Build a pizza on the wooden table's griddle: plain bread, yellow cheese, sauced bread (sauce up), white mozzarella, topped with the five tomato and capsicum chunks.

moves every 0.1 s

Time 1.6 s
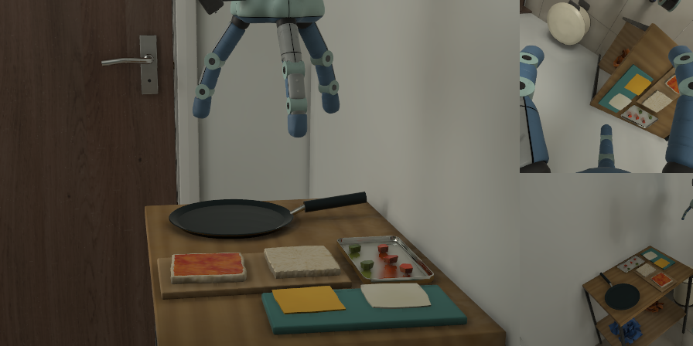C513 R505530463501600500477500597142t500418647i571541647m429541647e426436476

hold
B500502500
B501506500
B502511500
B504516500
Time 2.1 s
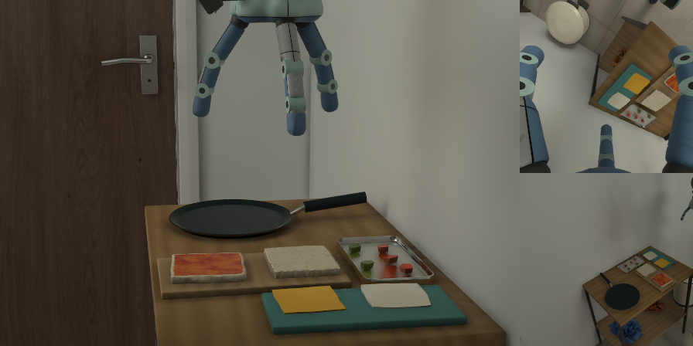C513 R505530466501600500477500597142t500418647i571541647m429541647e425436479

B505522500
B505526500
B506529500
B507532500
B507534500
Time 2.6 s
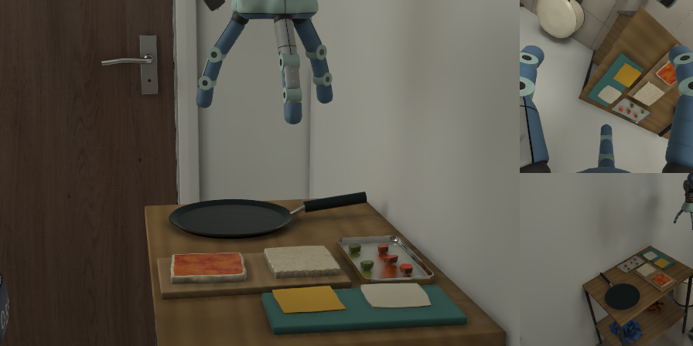C513 R505530482501600500477500597142t500418647i571541647m429541647e425436494

B507535500
B507535500
B507535499
B507533499
B506530500
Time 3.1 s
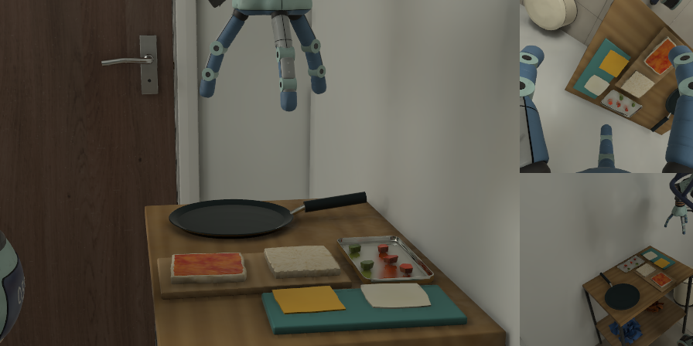C513 R504530502501600500477500597142t500418647i571541647m429541647e425436514

B505527500
B505523500
B504518500
B503513500
B502508500
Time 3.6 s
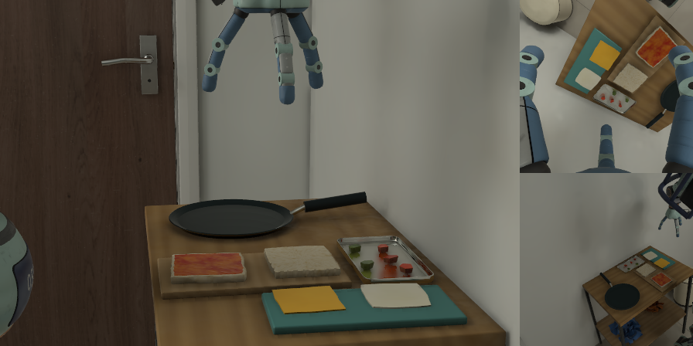C513 R504530513501600500477500597142t500418647i571541647m429541647e424436525

hold
hold
hold
hold
hold
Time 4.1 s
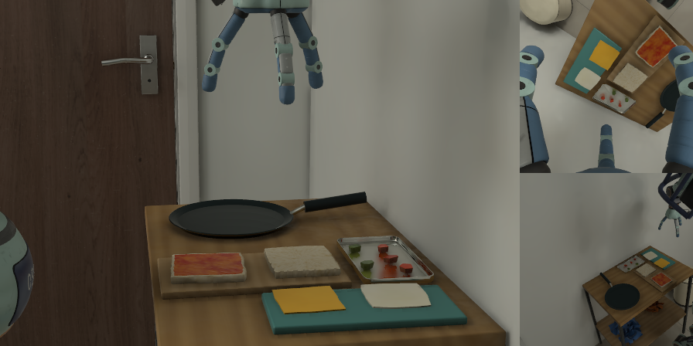C513 R504530513501600500477500597142t500418647i571541647m429541647e424436526

R500501500
R499506500e500506500
R499513500e500514500
R499520500e500521500
R499523500500500500500e501523500
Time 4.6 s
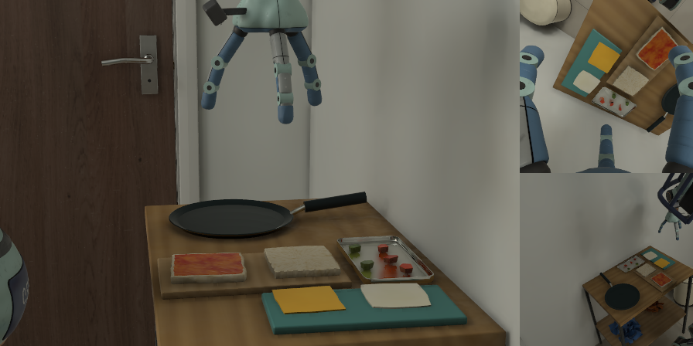C513 R503537513500600500477500597142t500418647i571541647m429541647e424441526

R500524500e501523500
R501521500e500521500
R501519500e500520500
R500518500e500519500
R500518500e500519500
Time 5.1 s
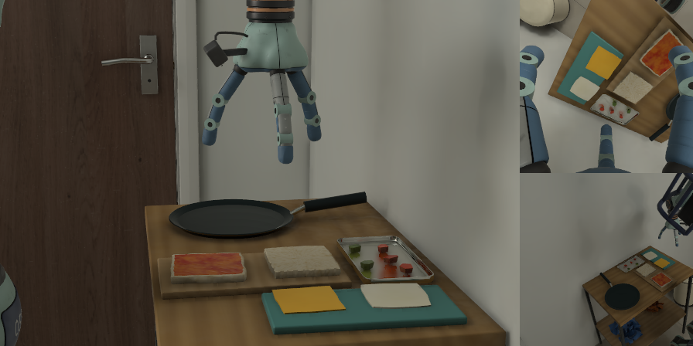C513 R504549513500600500477500597142t500418647i571541647m429541647e425453526

R501519500e500519501
R501519500e500519501
R500520500e500519501
R500518500e499519501
R500514500e498519501
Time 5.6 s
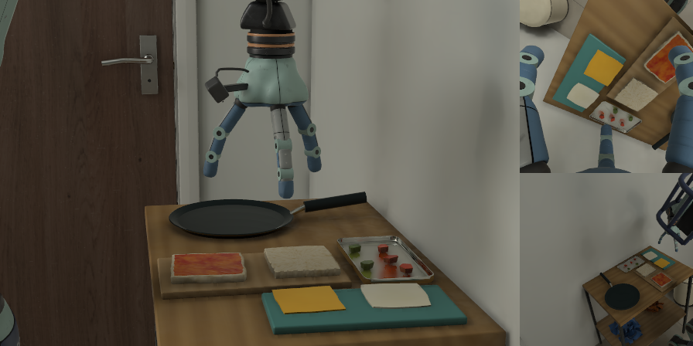C513 R504559513500600500477500597142t500418647i571541647m429541647e425464527

R500506500e497512501
hold
hold
hold
hold
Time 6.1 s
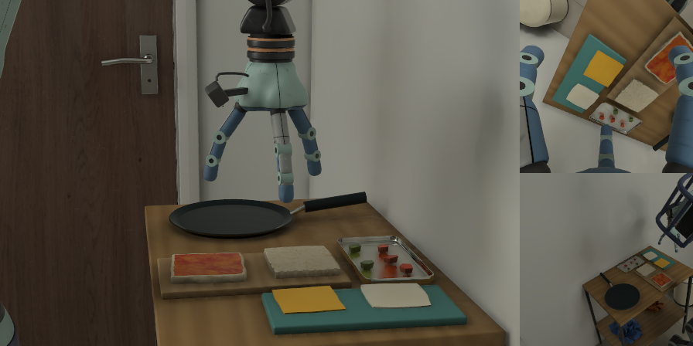C513 R504560513500600500477500597142t500418647i571541647m429541647e424467527

R502504505501505500500t500502500i498499500m502499500
R505508510502510500500t500512500i490494500m510494500
R507511515503514501500i490494500m510494500
R508513518504516501500t500510499i491495499m509495499
R508514518504517501500t500507499i491495499m509495499
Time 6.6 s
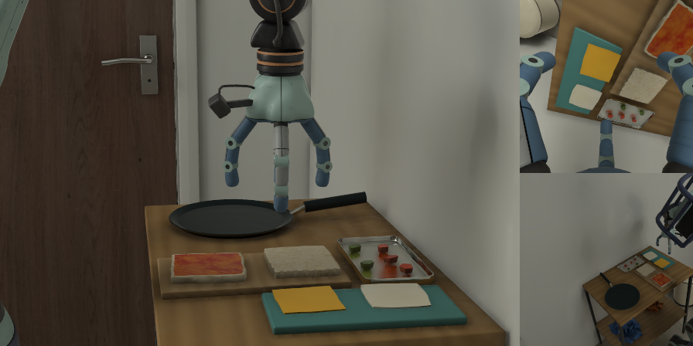C513 R506564519500600504497496600123t500430647i560535647m440535647e428468527

R508514518503518501500t500506500i490495500m510495500
R508514518503517502500t500506500i489494500m511494500
R508515519504517502500t500506500i489494500m511494500
R509515519504518502500t500507500i490494500m510494500
R508515518504518502500t500508500i490494500m510494500
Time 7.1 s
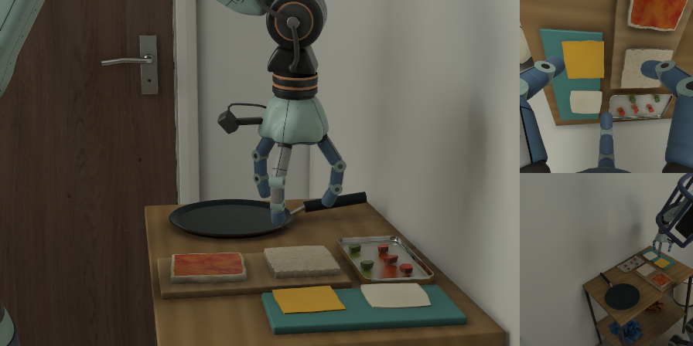C513 R511573530498599511534490594090t500442646i543525647m457525647e435471528

R508516519504518503500t500508500i496497500m504497500
R508516519504517503500t500509500i496497500m504497500
R509516519503517503500t500509500i497498500m503498500
R508516518503517504500t500501500i499499500m501499500
R508517518504517504500t500502500i494497499m506497499
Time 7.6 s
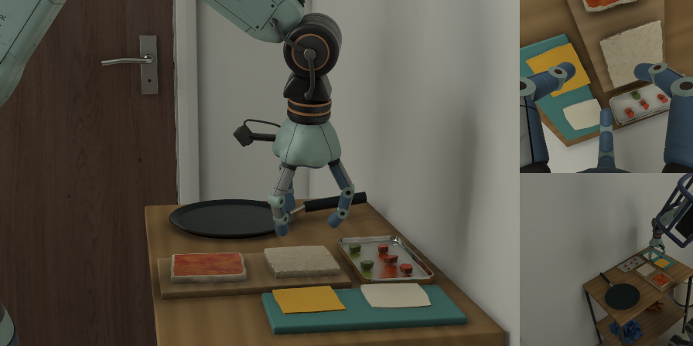C513 R516582541496598519563488576075t500452646i538522647m462522647e443476529

R508517517503516503500t500505500i499500500m501500500
R507515515503514503500t500504500i496498500m504498500
R505511511502510502500t500504500i501501500m499501500
R502506506501506501500
Ri502501500m498501500
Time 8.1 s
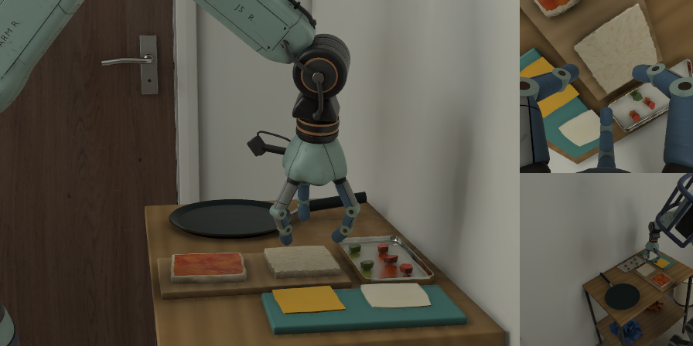C513 R519588547496597523577488562068t500457647i536521646m464521646e449480531

R500500500
hold
R500502499
R500511498
R499521496
R500527497
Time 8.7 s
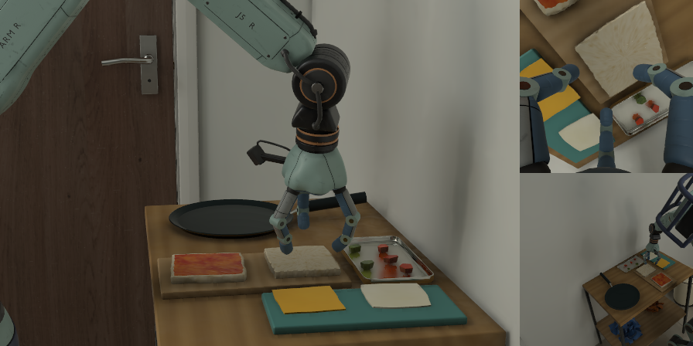C513 R519592546497597523577488562069t500457647i537521646m463521646e451481530

R500528498
R500522499
R499514499
R499506500
hold
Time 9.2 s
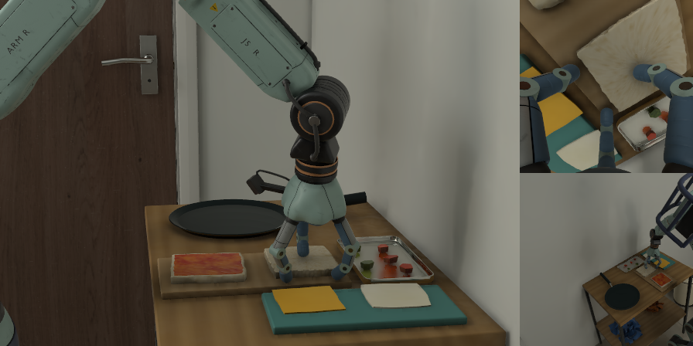C513 R518601546497597523578488562069t500458646i537521646m463522646e455485530

hold
R499501504
R499498509m499499501
R498498514
R497499518
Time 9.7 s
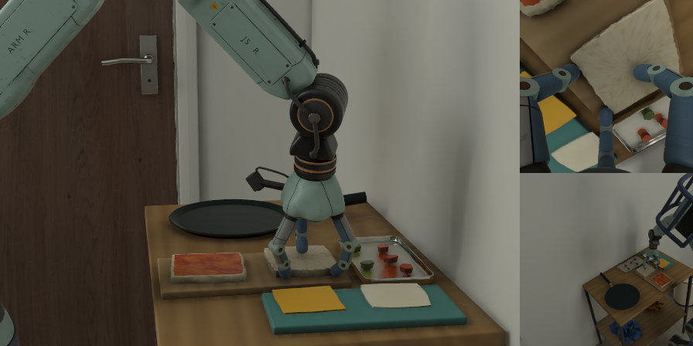C513 R518601549497597523578488562070t500457646i537521646m462521647e454485532

R497500519
R497498517m501500500
R498492510497500499500
R499485503492500499500
R499484505490500499500
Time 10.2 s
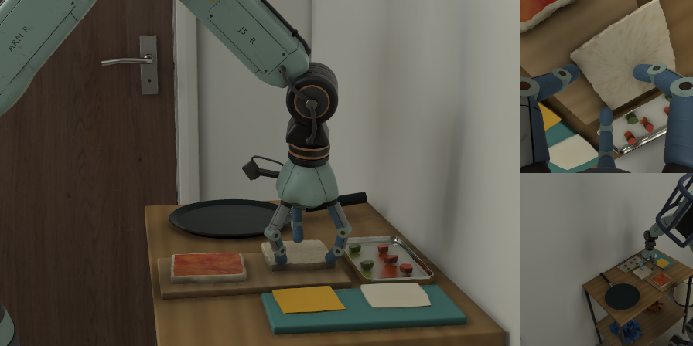C513 R517598556498598517577491563070t500457646i537521646m463521647e451483535

R498488511488500498500
R497494520487500498500
R496498528486500498500
R497501526488500498500
R497502519491500498500
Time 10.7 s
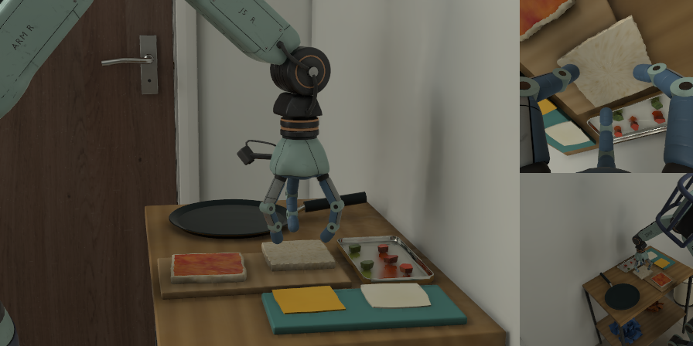C513 R515594566501600494577503563070t500457646i537521646m463521647e449482544

R498501510495500499500
hold
R500500500
hold
R500500501
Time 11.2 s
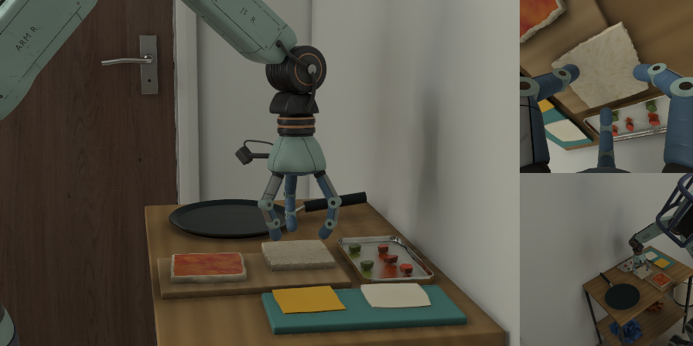C513 R515595568502599489577505563070t500457646i537521646m463521647e449483546

R499501505495501499500
R499502510489501499500
R499505512487500498500
R499510511487500497500
R499514507491500498500
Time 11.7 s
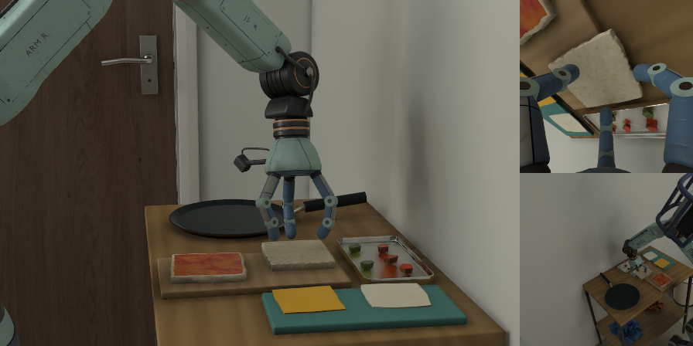C513 R514598573505595471578514561070t500457646i537521646m463521647e451487553

R500516503495500499500
R500512498497500500500
R500506496
R500502497499500500500t500504500i495497500m505497499
R500501498498500499500i496498500
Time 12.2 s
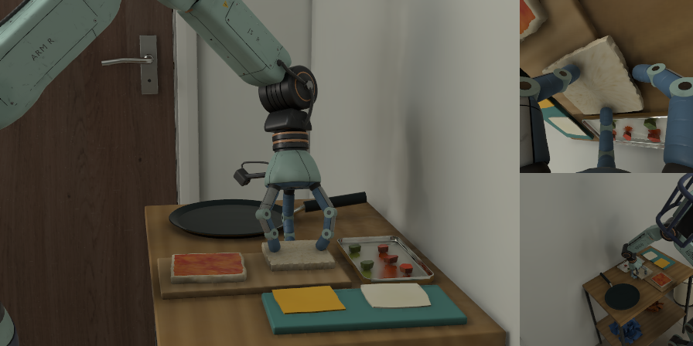C513 R514602572505594467578517560068t500458646i536521646m464521647e454491556

R500501499497500499500t500505500i496498500m504498500
R500500499496500500500i497498500m503498500
R500498499497500500500t500504499i496497499m504498499
R501496499i495497499m505497499
R500494499499500500500t500503499
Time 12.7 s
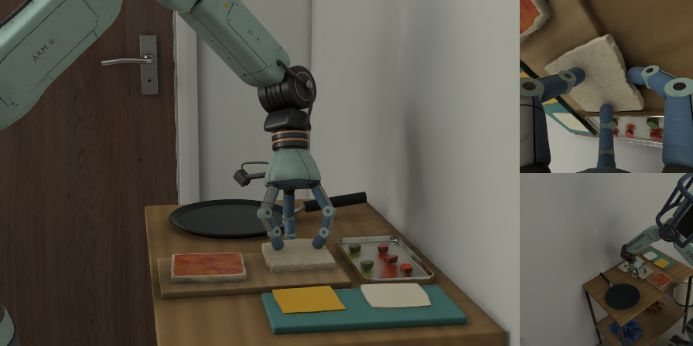C513 R515601571506592462578519559054t500464646i530517646m470517646e454491557

R500494499498500500500t500502500m503498500
R500494500498500499500t500502501i497499501m502499501
R500494499498500499500t500510501i492496501m508496501
R500495499t500510501i491495501m508496501
R501495499t500501500i498499500m502499500
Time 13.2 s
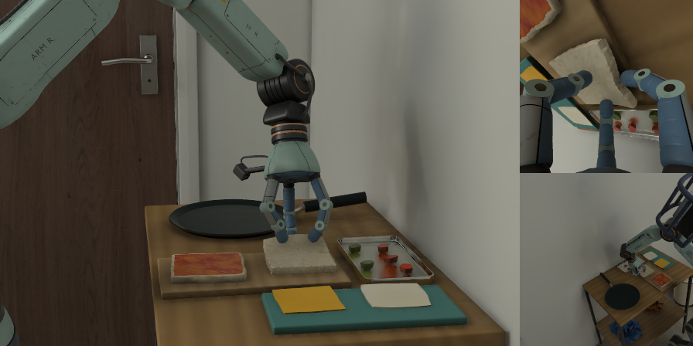C513 R515598571507591459579520558038t500473647i524514647m477514647e453490557

R500496499t500503499i495497498m506497498
R500496499t500507500i495497500m505497500
R500497499t500512500i491495500m508495500
R500498499501500500500t500501499i497498499m502498499
R500498499t500502499i495497498m505497498
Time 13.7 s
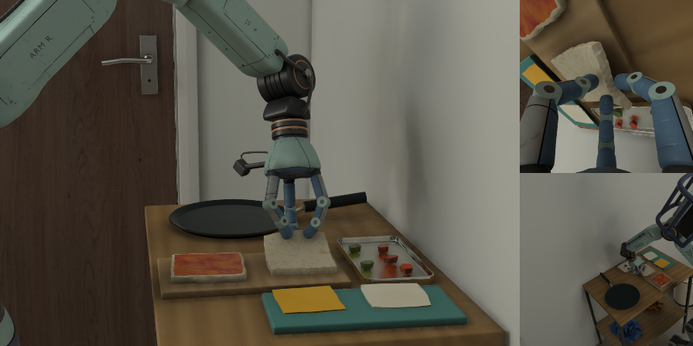C513 R515596570507591460579520559022t500480646i516510646m484509646e452489556

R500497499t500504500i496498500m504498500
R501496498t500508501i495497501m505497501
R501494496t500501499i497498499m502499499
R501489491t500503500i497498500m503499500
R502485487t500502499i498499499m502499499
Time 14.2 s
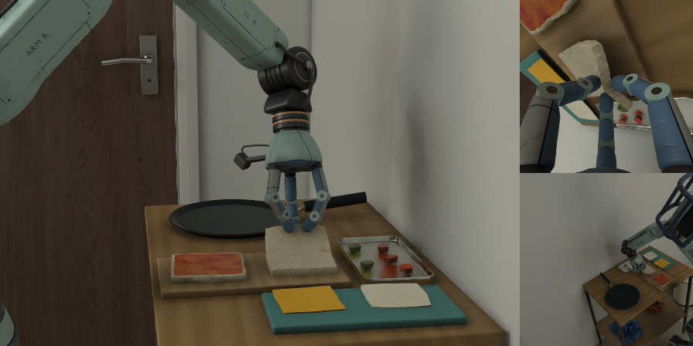C513 R515592567507591460579520559013t500485646i512507646m488507646e451487554

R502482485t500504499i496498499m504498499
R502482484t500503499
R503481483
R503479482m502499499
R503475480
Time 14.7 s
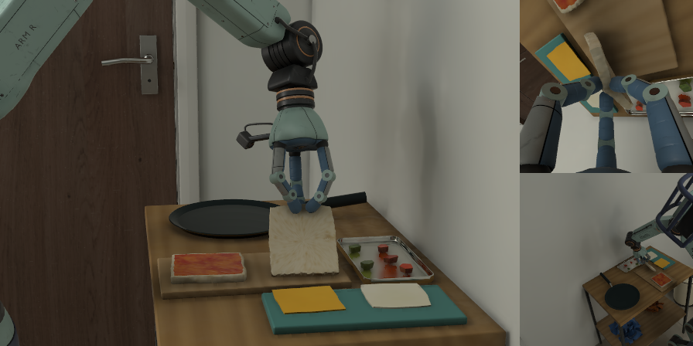C513 R517581558507591460579519559009t500487646i511506646m490506645e447482548

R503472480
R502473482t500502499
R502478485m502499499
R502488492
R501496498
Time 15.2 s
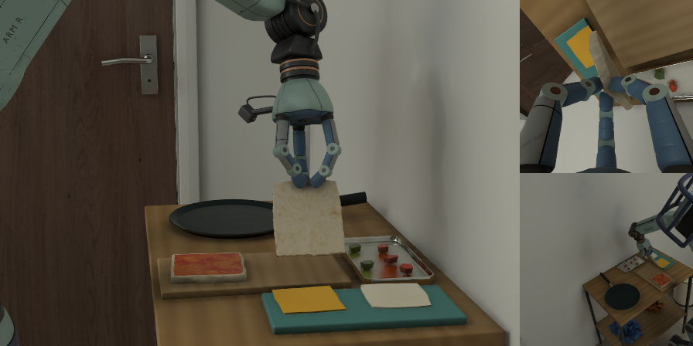C513 R518570550507591460579520559008t500488645i511506646m490506645e442477543

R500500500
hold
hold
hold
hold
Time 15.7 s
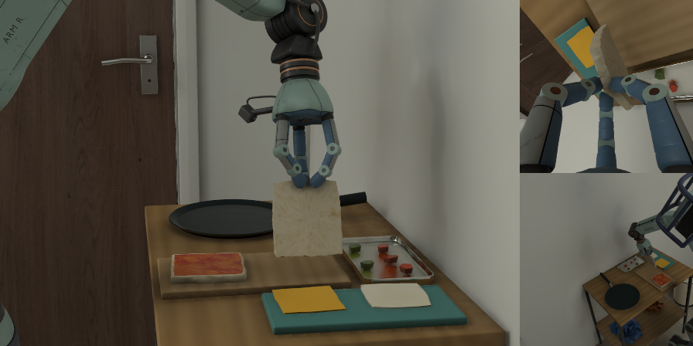C513 R518570550507591460579520559008t500488645i511506646m490506645e442477543

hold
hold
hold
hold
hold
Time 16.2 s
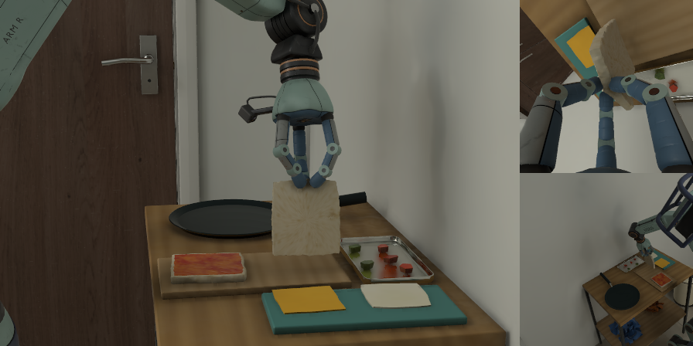C513 R518570550507591460579520559008t500488645i510506646m490506645e442477543

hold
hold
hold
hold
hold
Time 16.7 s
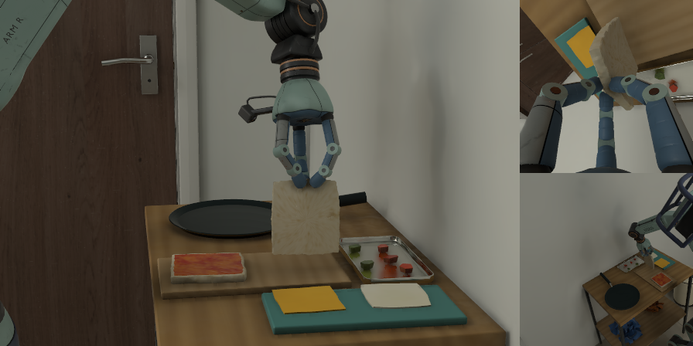C513 R518570550507591460579520559008t500488645i510506646m490506645e442477543

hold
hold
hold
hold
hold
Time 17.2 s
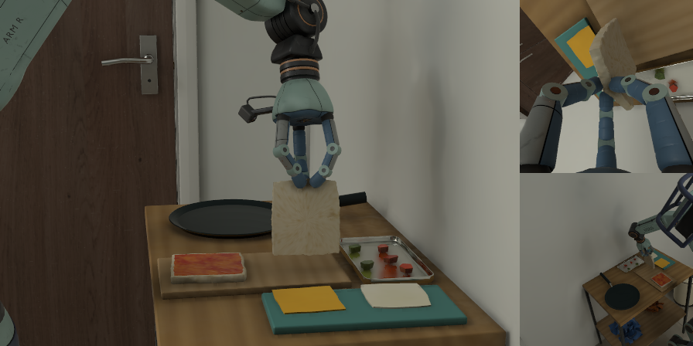C513 R518570550507591460579520559008t500488645i510506646m490506645e442477543

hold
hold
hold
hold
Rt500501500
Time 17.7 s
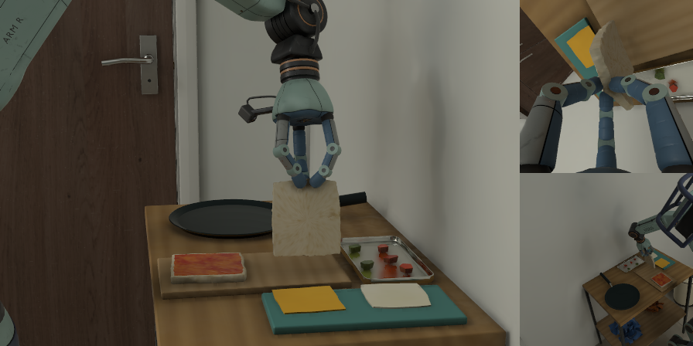C513 R518570550507591460579520559008t500488645i510506646m490506645e442477543

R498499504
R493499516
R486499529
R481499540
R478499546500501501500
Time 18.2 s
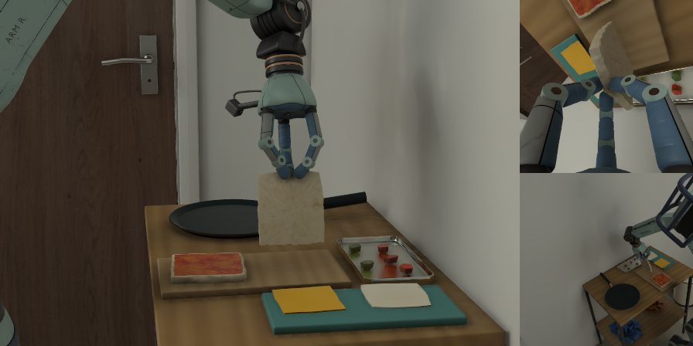C513 R511570564507591460579520558008t500488646i510506646m490506645e440477547

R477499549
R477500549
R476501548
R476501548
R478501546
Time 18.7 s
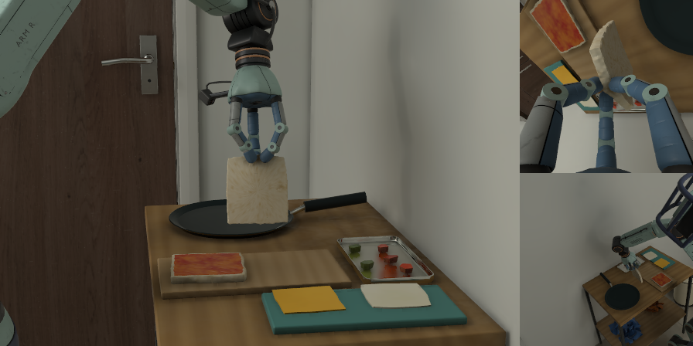C513 R498570591506591459579520558007t500488646i510506646m490506645e439480557

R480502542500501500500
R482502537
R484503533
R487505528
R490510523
